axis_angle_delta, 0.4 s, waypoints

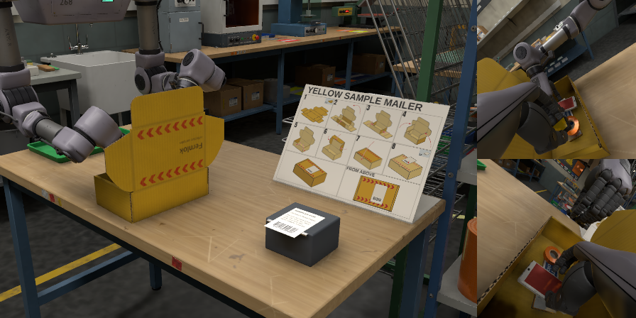R 329 -42 843, 0 3 -100, 11 99 3, 40, tips 16 24 123, 23 76 125, 5 83 125, -14 83 122, -36 83 109. L 296 83 940, 0 -3 -100, -17 98 -3, 19, tips 16 -26 124, 22 -60 126, 5 -60 125, -12 -56 122, -30 -54 109. Base. Camera 1326 -710 1342, -65 68 -33, 72 70 0

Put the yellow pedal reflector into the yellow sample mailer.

right position: 0.0 -1.4 8.0; gripper: 5.5; thumb: -0.1 -1.3 0.1; index: 0.1 0.7 0.1; middle: 0.0 -0.1 0.0; ring: 0.0 0.0 0.0; little: 0.0 -0.1 0.0
left position: 0.1 -0.7 -0.2; gripper: 0.4; thumb: 0.3 -2.3 -0.7; index: -0.1 1.5 -0.5; middle: 0.0 0.8 -0.3; ring: 0.0 0.0 -0.1; little: 0.0 0.0 0.0
base: 0.0 0.0 0.0
